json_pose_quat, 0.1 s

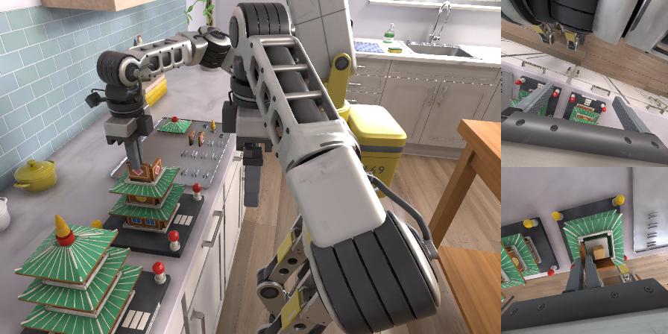R 457 68 1120, 0 0 -100, -13 -99 0, 6. L 200 259 1233, 0 0 -100, 0 100 0, 110. Base. Camera 206 669 1516, -1 -84 -55, -100 -2 4
{"right": {"position": [0.457, 0.068, 1.120], "rotation": [0.002, 0.998, -0.063, 0.000], "gripper": 0.006}, "left": {"position": [0.200, 0.259, 1.233], "rotation": [0.001, -0.001, 1.000, -0.001], "gripper": 0.110}, "base": [0.000, 0.000, 0.000]}

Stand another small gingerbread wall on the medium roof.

{"right": {"position": [0.457, 0.066, 1.116], "gripper": 0.007}}
